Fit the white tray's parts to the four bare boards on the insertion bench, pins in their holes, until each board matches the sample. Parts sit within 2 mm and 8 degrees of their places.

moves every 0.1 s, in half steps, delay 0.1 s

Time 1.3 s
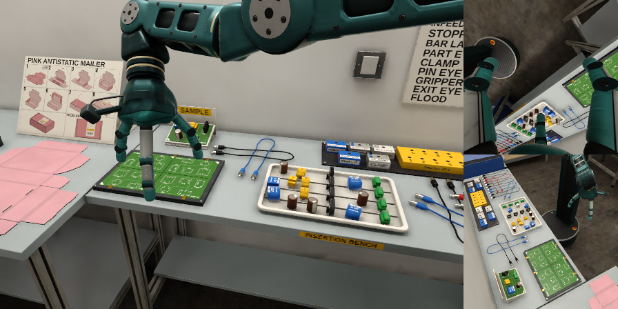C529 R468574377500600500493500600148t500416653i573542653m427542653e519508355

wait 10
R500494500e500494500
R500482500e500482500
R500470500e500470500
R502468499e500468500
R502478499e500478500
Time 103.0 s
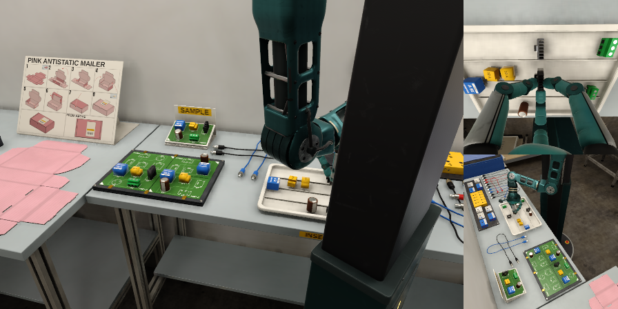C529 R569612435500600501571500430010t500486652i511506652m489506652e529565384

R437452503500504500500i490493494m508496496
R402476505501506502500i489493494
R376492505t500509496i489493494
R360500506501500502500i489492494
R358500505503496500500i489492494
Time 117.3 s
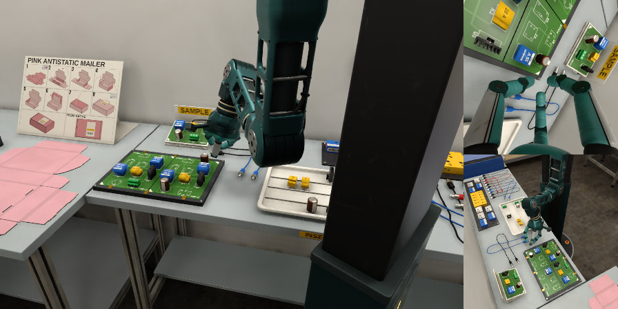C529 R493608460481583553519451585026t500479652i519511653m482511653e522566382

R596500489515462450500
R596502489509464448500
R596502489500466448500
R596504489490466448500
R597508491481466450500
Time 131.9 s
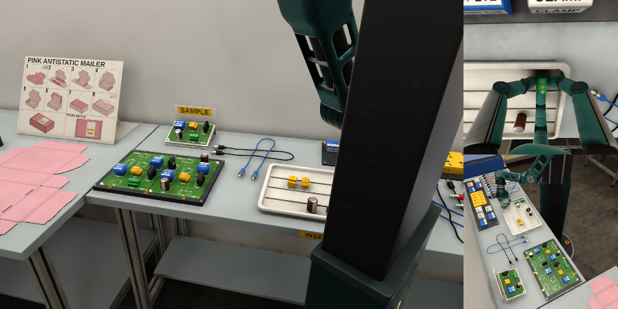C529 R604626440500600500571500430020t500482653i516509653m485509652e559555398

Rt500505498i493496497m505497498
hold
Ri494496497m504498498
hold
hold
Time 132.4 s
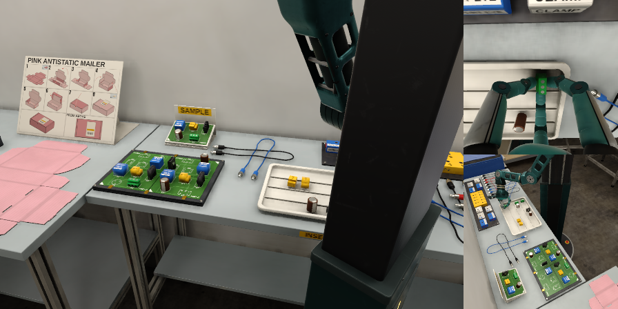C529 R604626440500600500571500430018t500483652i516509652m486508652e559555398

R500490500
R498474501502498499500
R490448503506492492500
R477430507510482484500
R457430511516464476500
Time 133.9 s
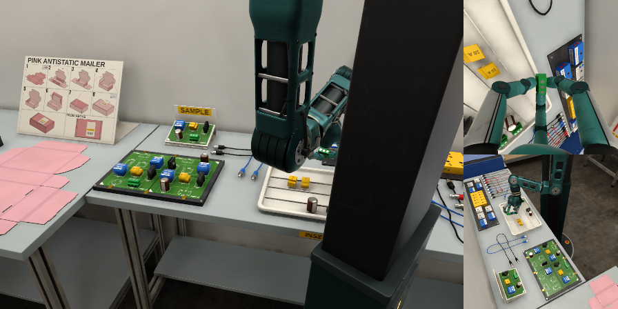C529 R563609453527583549576450542017t500483652i515509651m486508651e522566379

R412494523493418467500
R412494523492418465500i491493495m506496497
R412496523493420464500i491493495
R412496523492420465500i491493495
R413496521492418465500i491493495
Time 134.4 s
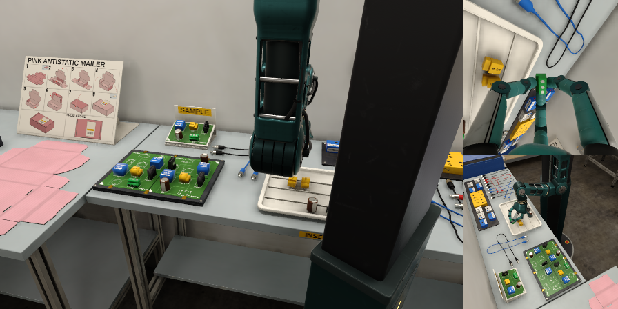C529 R543608458515580559518440578017t500483652i515509651m486508651e521566376

R413496521492420465500i491493495
R413498521492420465500i491493495
R410498521489420465500i491493495
R412500520486420468500t500506497i493494496m504497498
R413502521483420467500t500505498i495495497m502498499
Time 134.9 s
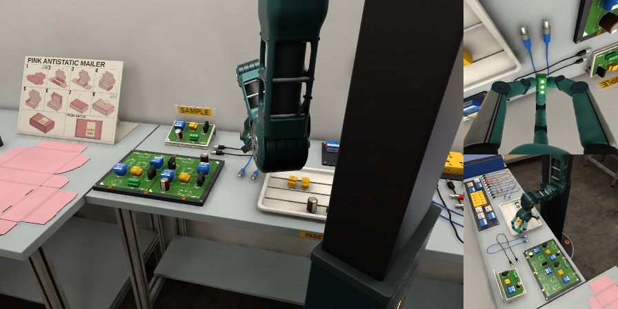C529 R517607464497584555438455565017t500483652i515509651m486508651e522566382

R413502521480422467500i494495497
R413502521478422468500i494494497
R413502521477422470500i494494497m503498499
R413502521475422471500i494494497
R410502521474422472500i494494497
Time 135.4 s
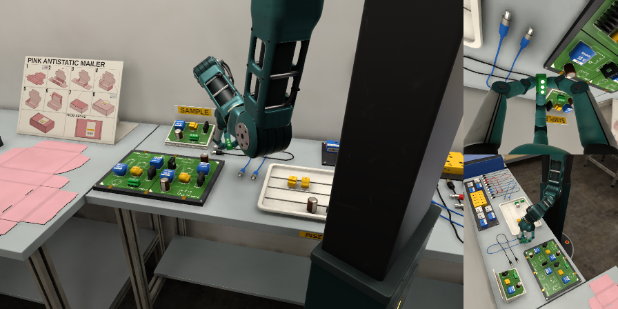C529 R497608468491593536403483518018t500483652i516509652m486508651e515564393

R412504520475422474500i494494497
R415504520478422477500i494494497
R417506520479426481500i493494496m504497498
R422508519481432484500t500506497i492493495
R436520515485446489500t500507497i491492495m506496497
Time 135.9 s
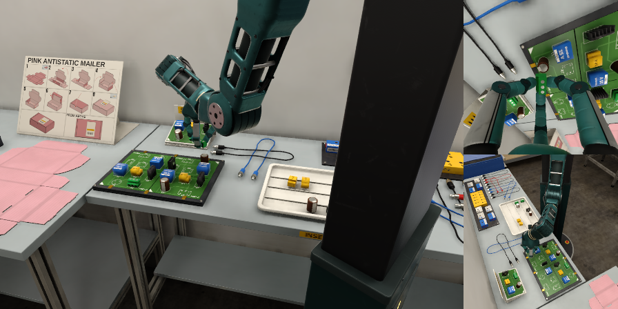C529 R473610473498600508415503448018t500483652i516509652m486508651e499557409

R455534509488460492500t500508497i491492495m506496497
R477552504493478498500i491492495m506496497
R488558502i491492495m506496497
R497546500501498502500i491492494m506496497
R500526500i491492494m506496497
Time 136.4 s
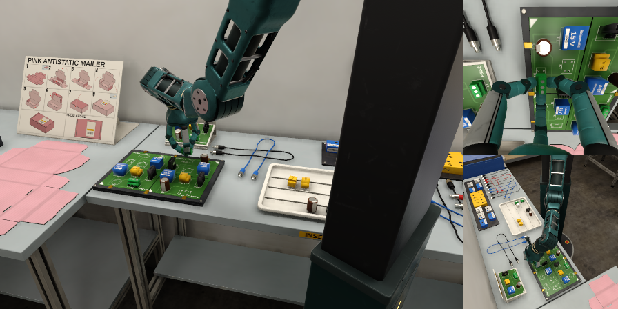C529 R465621475502600500431502428017t500483652i515509651m486508651e494554413

Rt500506497i493493496m504497498
R502504499t500505498i495494497m502498499
Ri494494497m502498499
Ri494494496m502498499
Ri494494496m502498499
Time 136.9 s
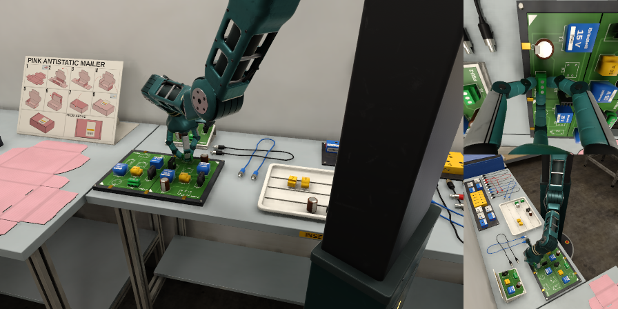C529 R465623475502600501431502428018t500483652i515509651m486508651e494554412

R500502500i494494496m502498499
R500504500t500506497i494494497m502498499
R500508500i494494497m502498499
R500508500i494494497m502498499
R500506500i494494497m502498499
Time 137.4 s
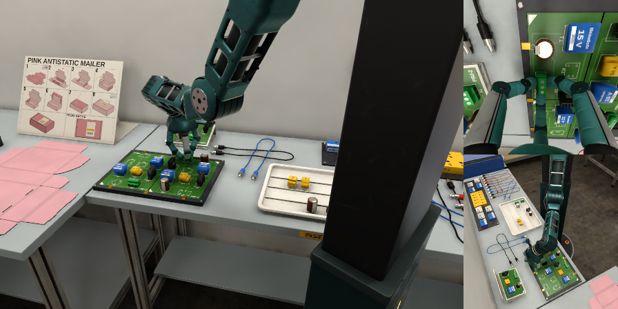C529 R465624475502600501431502428018t500483652i516509651m485508652e494554413

Ri494494497m502498499
Ri494494497m502498499
Ri494494496m502498499
Ri494494496m502498499
Ri494494496m502498499
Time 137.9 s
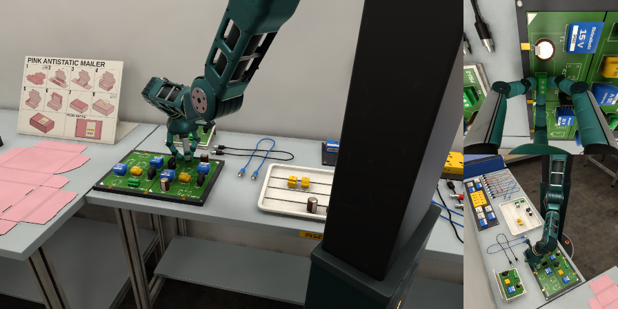C529 R465625475502600501431502428018t500483652i516509651m485508652e494554413

Rt500504498i495495497m502498499
R500502500t500501500i498498500m501499500
Rt500499500i501500500m499500500
Rt500499500i501501500m499501500
Rt500498500i502501500m498501500
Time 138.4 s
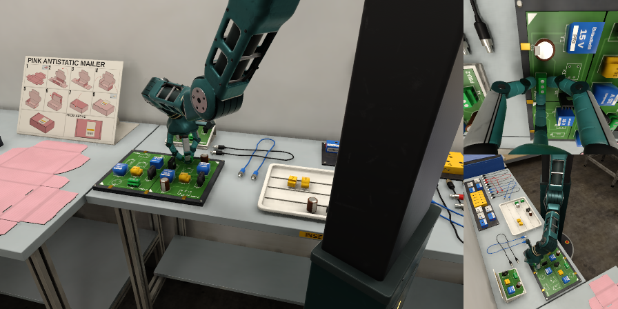C529 R465625475502600501431502428020t500481652i517510652m485509652e494554413

Rt500498500i502501500m497502500
R500498500t500497500i502501500
R500490500
R502478499t500498500m498501500
R503454497
R507438496499498498500t500498500i502501500m497501500
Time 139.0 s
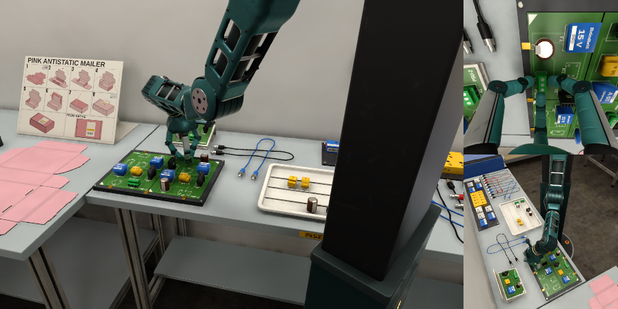C529 R465623475502600501431502428027t500478652i519511652m482511652e494554412

R525444486496494498500i502501501m498501501
R548462470495492497500
R574482451493488498500t500499500
R594494438493486498500
R606500431494486500500
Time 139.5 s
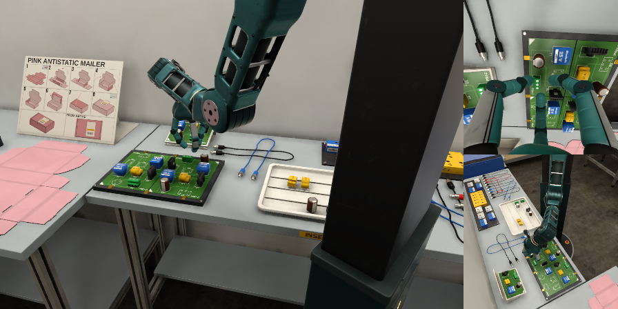C529 R473611469503600498435501424032t500476652i521512653m479512653e502559405

R609500428494488500500
R611500427493490501500
R611502427493494501500
R609500428496500501500
R613500426496504501500
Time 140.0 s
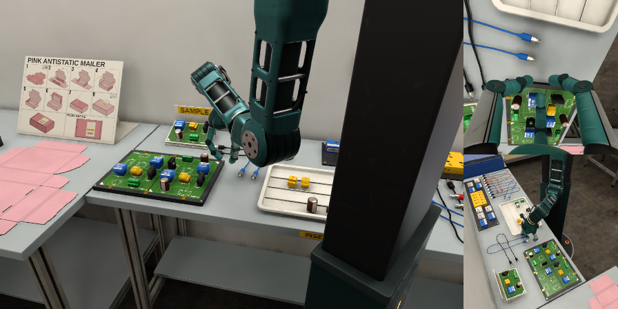C529 R502611451503600493443496418032t500476652i521512653m479512653e521566383

R614500424497512503500
R613500423500518503500
R613500420504526502500
R612502418507534499500
R603504420509538498500
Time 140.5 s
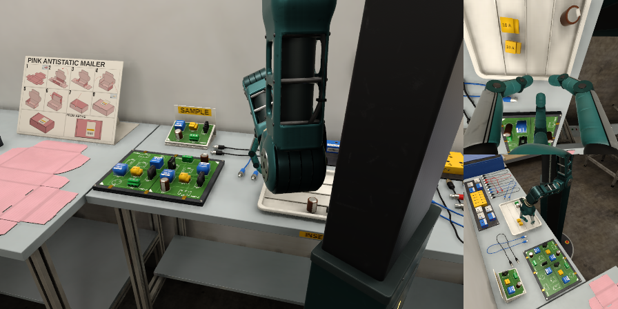C529 R534611429498600493431493428032t500476652i521512653m479512653e521561353

R591508428509536495500
R568520447506528495500
R545532467505520493500
R523532483502512496500
R509524492
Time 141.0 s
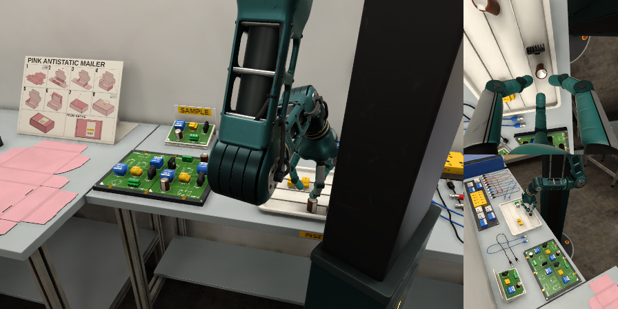C529 R551615415499600499416499446032t500476652i521512653m479512653e506558348

R504512499
hold
R500500500
hold
hold
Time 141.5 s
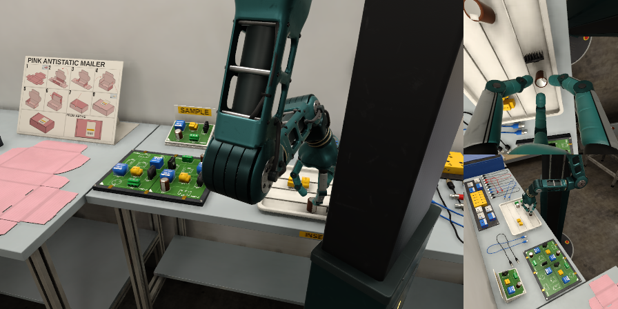C529 R552618414500600500415500448032t500476652i521512653m479512653e505558348

hold
R500504500500504500500
R499508498502506499500
R499518498500506500500
R499526498t500502500i497498500m503498500
R500526500t500504500i495497500m505497500
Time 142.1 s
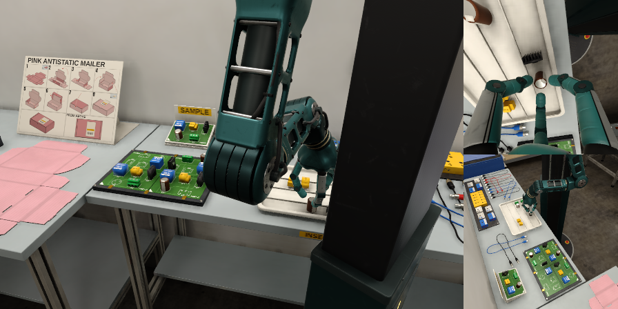C529 R552620414500600500413500451032t500476652i521512653m479512653e505558348

R500518500t500504500
Rt500504501i495497500m504497500
Rt500505500
R500500500t500503498i495497497m506497497
Rt500507496i490494494m511494494
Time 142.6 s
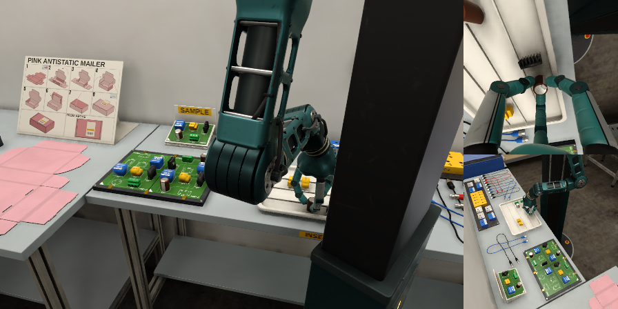C529 R552623414500600500413500451022t500480653i517510653m483510653e505558348

Rt500508495i488493493m512493493
Rt500509496
Rt500509496i488493493m513493493
hold
hold
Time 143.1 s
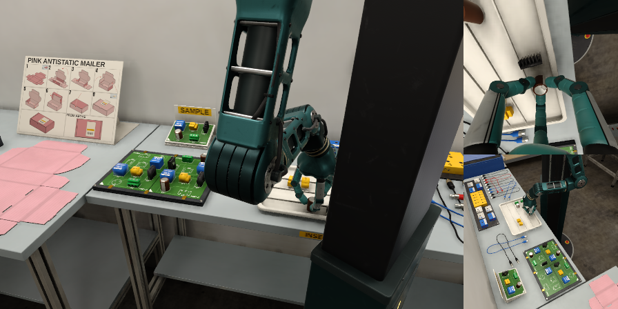C529 R552624414500600500413500451020t500481652i515509652m485509652e505558348

R500488500
R500474500i488493494
R498448501
R495430504500502500500
R489432515500510500500
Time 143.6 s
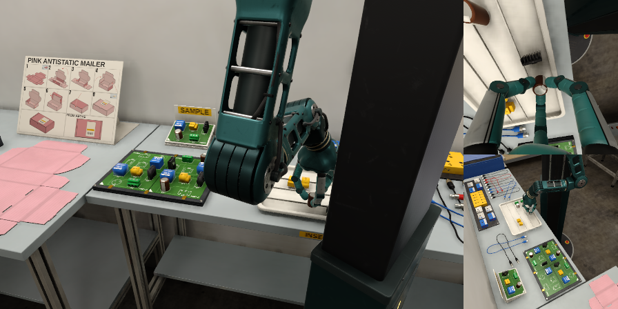C529 R552616414500600500413500451020t500481652i515509652m485509652e506558347

R479450525498518501500
R464474541500526500500
R452490554503532500500
R441498560507538499500
R435498560510540499500
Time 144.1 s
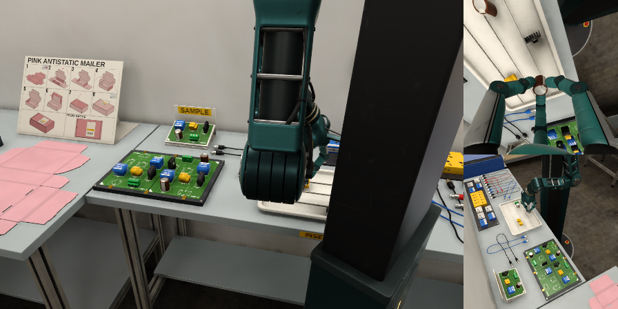C529 R543607424501600502405501470020t500481652i515509652m485509652e521562354

R432498555518540500500
R429498552527540504500
R427498546533542511500
R427498544537544519500
R427498541538546526500
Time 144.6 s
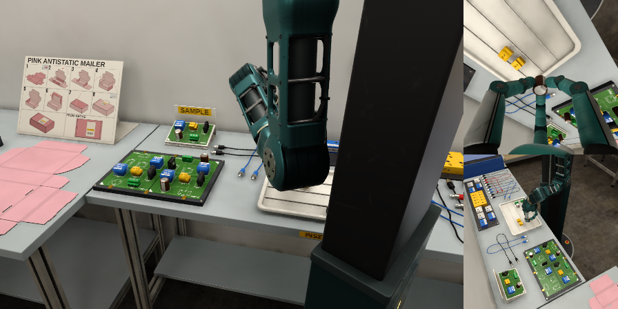C529 R525607437501597522400500507020t500481652i515509652m485509652e528564365

R427498538536548533500
R428500535531548539500
R429502534525548545500
R432502534517548548500
R432502534510550552500
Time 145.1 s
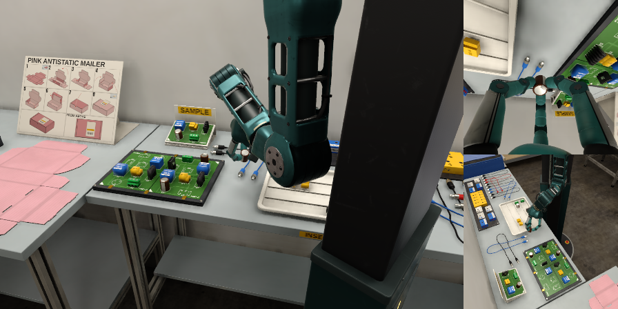C529 R507606447489586550417464542020t500481652i515509652m485509652e528565369

R433502533501552554500
R435500532494552555500
R435498532488552554500
R438496532483552551500
R438496532476554549500t500510495i489493494m512491493
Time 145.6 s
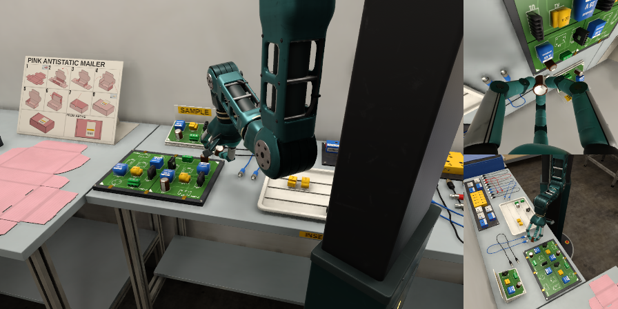C529 R489606456476579556467439572020t500481652i515509652m485509652e523566379

R438496532469556544500
R438498532461558538500i489493494m512491493
R439500533456560532500i489493494m512491493
R439500533453562524500i489493494m512491493
R439500533452566517500i489493494m512491493
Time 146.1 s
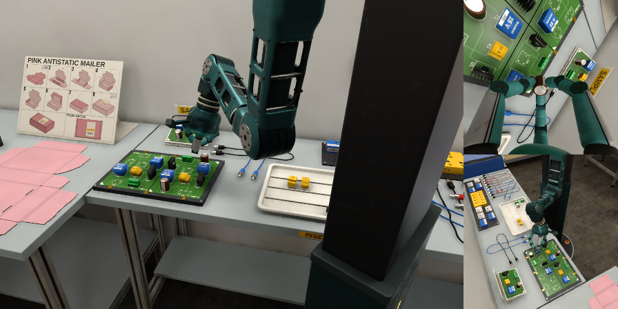C529 R473606463476587543528463589019t500481651i515509652m485509652e515564396

R438500535452570512500i489493494m512491493
R438500535454572508500i489493494m512491493
R439500536459574504500i489493494m512491493
R439500536463576500500i489493494m512491493
R439502536468578496500i489493494m512491493
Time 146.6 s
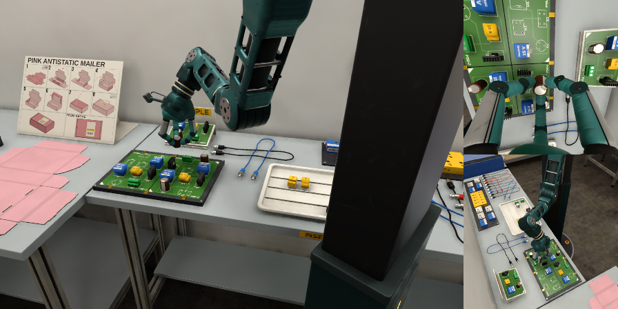C529 R457607471489598517579498561019t500481651i515509652m485509652e505556415

R440504535474576494500i489493494m512491493
R448518531481566493500i489493494m512491493
R458534525486552493500i489493494m512491493
R477550517493534495500i489493494m512491493
R489558509500518497500i489493494m512491493
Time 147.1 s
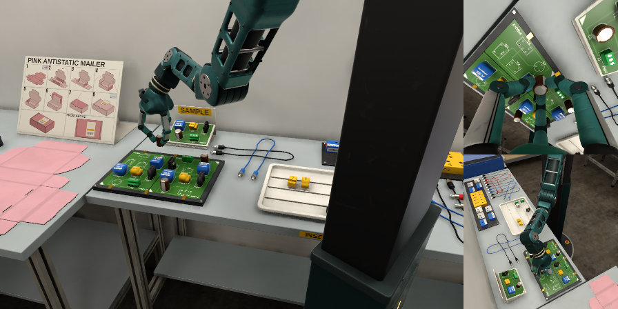C529 R444612478500600499600500509019t500481651i515509652m485509652e495548424

R500548503i489493494m512491493
R501530502i489493494m512491493
Ri489493494m512491493
Ri489493495m512491493
Ri489493495m512491493
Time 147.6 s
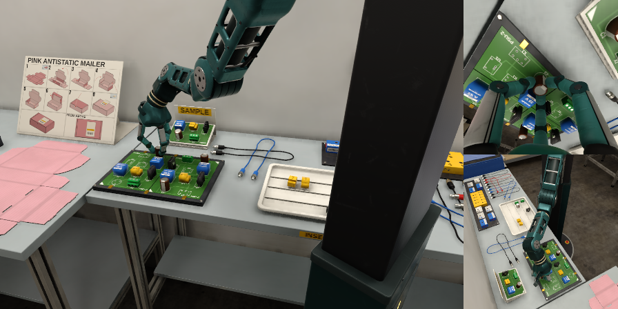C529 R443620479501600500600499504019t500481651i515509652m485509652e494547425

Ri489493494m512491493
R502502499i489492494m512491493
R500504500i489492494m512491493
R500506500i489492494m512491493
R498506501i489492494m512491493
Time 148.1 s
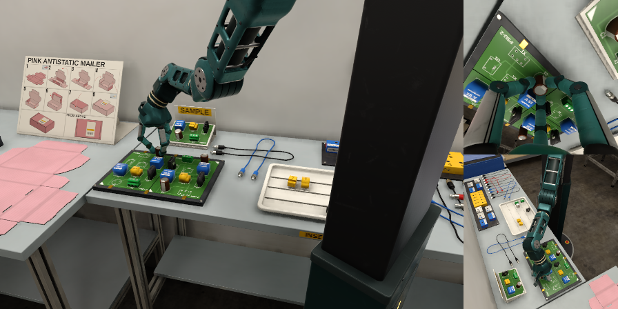C529 R443621479501600500600499504019t500481651i515509652m485509652e494547425

R500506500i489492494m512491493
R500504500i489492494m512491493
Rt500509496i489492494m512491493
Ri489492494m512491493
Ri489492494m512491493
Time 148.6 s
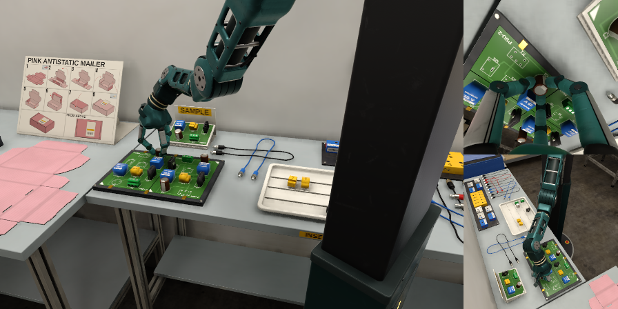C529 R443622479501600500600499504020t500481651i515509652m485509652e494547426

Ri489492494m512490493
Ri489492494m512490493
Rt500507497i492494496m509493495
R500502500t500502499i497498499m503497499
R500504500t500499500i501500500m499500500
Rt500499500i501501500m499501500
Rt500498500i502501500m498501500
Rt500498500i502501500
R500496500t500498500i502501500m498501500
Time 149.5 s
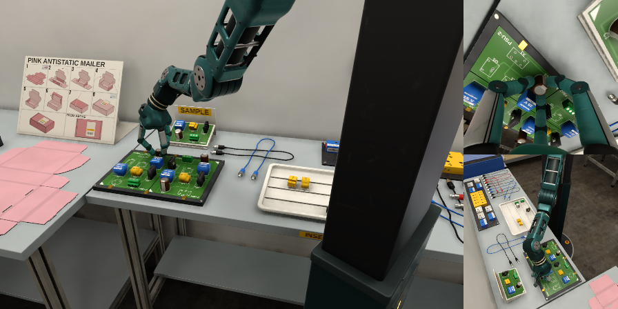C529 R443622479501600500600499504024t500478652i517510652m483510653e494546426

R500488500i503502500m497502500
R500476500
R509458495500502500500
R522446492500504500500t500499501
R550456479500512500500
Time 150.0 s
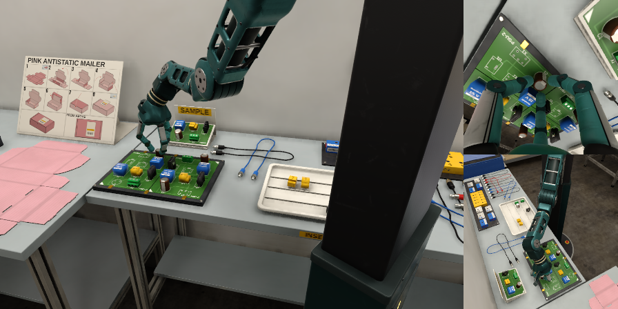C529 R444617479501600500600499504030t500477652i520512652m480512653e495548424

R578476468500518500500
R604494456498526501500
R618500450498532501500
R625502446499536498500
R626502448499538498500
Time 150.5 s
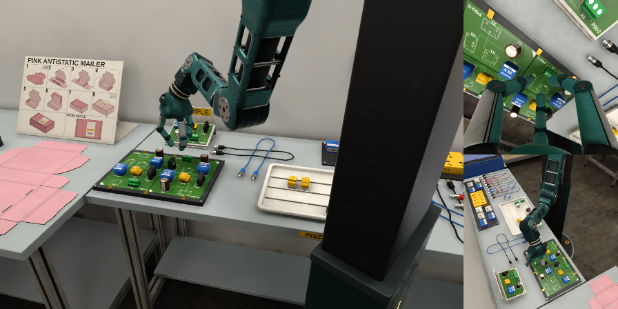C529 R464611471499600500599501486031t500476653i520512653m479512653e509560408

R626502448499542498500
R625502446499544498500
R628502447499548498500
R628502447499552498500
R628502447499558498500
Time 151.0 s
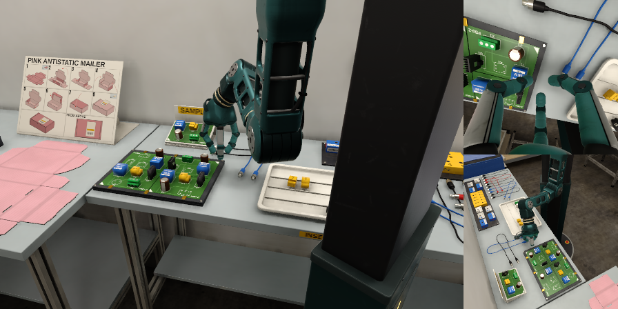C529 R500611456499600500584501447031t500476653i521512653m479512653e522566380

R628502447500562497500
R628502447499566496500
R628502447497568497500
R628502449499574498500
R629504448499576498500
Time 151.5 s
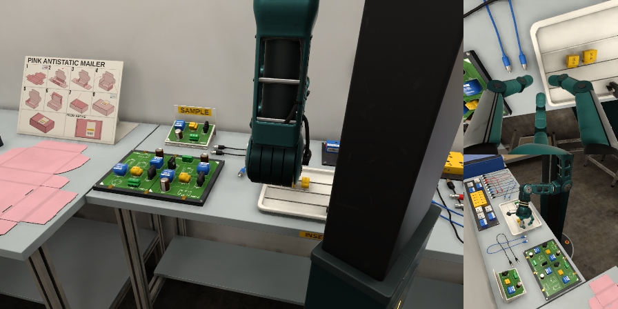C529 R529611444499600500548501412031t500476653i521512653m479512653e518564366

R629504448499578496500
R629502448499578496500
R628500447497576497500
R628502447499572498500
R622504449499566498500
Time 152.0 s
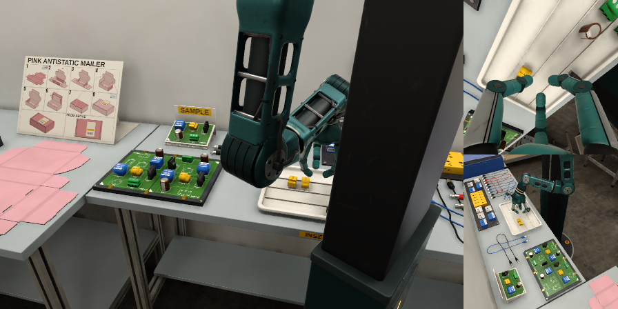C529 R561611431499600501483500401031t500476653i521512653m479512653e511564369

R612508455497556497500
R584520466497542497500
R556532476499528498500
R528534487499514498500
R512524495
